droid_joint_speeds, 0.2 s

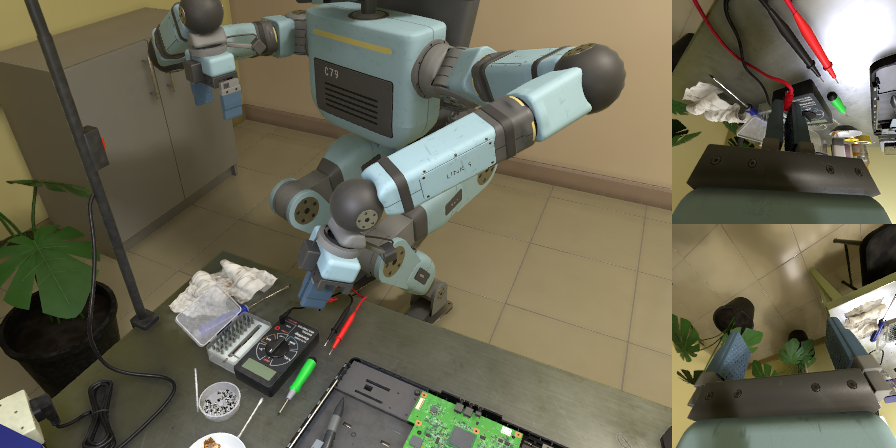R joints 94 4 -67 82 -89 114 -101, 555 63 237, 0 0 -100, 0 100 0, 94. L joints -52 122 38 92 113 -48 -8, 669 470 67, 37 -20 -91, 47 88 -1, 7. Torso joints 11. Camera 1034 949 629, -54 -61 -58, -74 68 -4

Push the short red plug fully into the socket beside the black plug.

[0.00, 0.00, 0.00, 0.00, 0.00, 0.00, 0.00, 0.00, -0.30, 0.57, 0.14, -0.59, 0.27, -0.21, 0.05, 1.00, 0.000]
